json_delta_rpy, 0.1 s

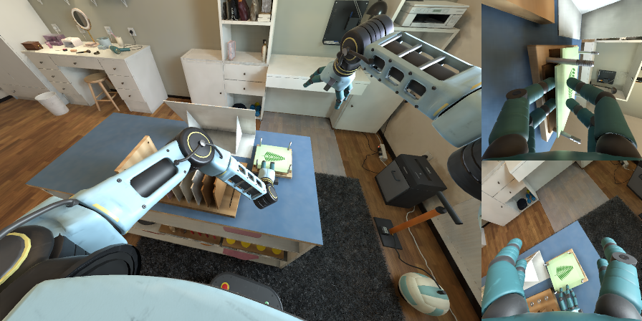R 733 -100 1156, 62 4 -79, -33 -89 -30, 112, tips 19 -66 131, 19 66 131, -19 66 131, -19 -66 131. L 601 39 831, 90 9 -42, 42 4 91, 13, tips 19 14 131, 19 -15 131, -19 -14 131, -19 14 131. Base. Head 17 50. Camera 129 22 1425, 62 19 -76, 29 -96 0

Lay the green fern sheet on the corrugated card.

{"left": {"position": {"x": -8.7, "y": 0.0, "z": 2.9}, "rotation": {"roll": 0.5, "pitch": 0.2, "yaw": -0.5}, "grip": 0.14, "index": {"index_x": 0.0, "index_y": -1.8, "index_z": 0.9}}}
